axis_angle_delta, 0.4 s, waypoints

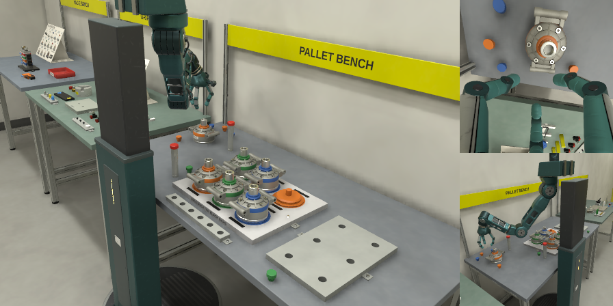R 437 315 148, 0 3 -100, -94 33 1, 60, tips 0 -38 153, 33 19 152, -33 19 153. Base. Camera -703 -1253 764, 59 69 -41, 77 -64 2

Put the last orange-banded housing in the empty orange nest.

position: -0.3 -0.1 0.2; rotation: -0.87 -0.49 -0.04 0.1; gripper: 6.1; thumb: 0.0 0.0 0.0; index: 0.0 0.0 0.0; middle: 0.0 0.0 0.0
